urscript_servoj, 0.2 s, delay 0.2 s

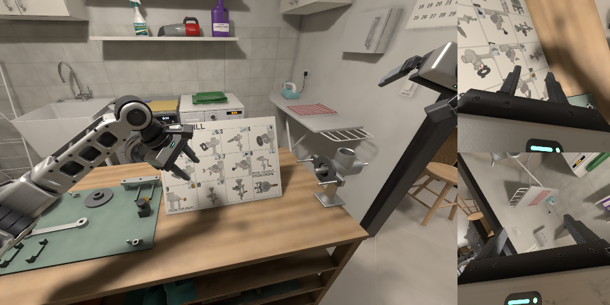R joints 68 38 -26 103 37 -91 51, 596 -269 1264, 88 0 -47, 17 93 33, 110. L joints 50 50 -32 109 73 -91 118, 490 225 1051, 36 -32 -88, -89 16 -42, 49. Torso joints 459. Base. Head 14 32. Camera 127 22 1354, 82 20 -53, 24 -97 0
servoj([1.1955, 0.6606, -0.4609, 1.7970, 0.6437, -1.5829, 0.8852]) # right
rq_move(0) # right
servoj([0.8659, 0.8807, -0.5602, 1.9027, 1.2691, -1.5820, 2.0591]) # left
rq_move(142) # left
set_torso([0.459])
set_base([0.000, 0.000, 0.0000])
set_head([0.2435, 0.5577])

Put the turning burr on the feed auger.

servoj([0.7797, 1.1654, -0.5388, 1.8723, 1.3201, -1.5520, 1.6744]) # left
rq_move(133) # left
set_base([0.000, 0.000, -0.0001])
set_head([0.2411, 0.5578])
